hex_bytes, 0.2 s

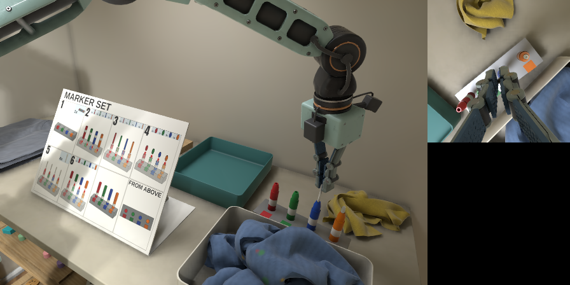R 260 321 499, 21 97 14, 46 2 -89, 6. Base. Camera 494, 3 44 90, 100 -6 0

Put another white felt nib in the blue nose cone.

7F57FC837800800800F45800800800
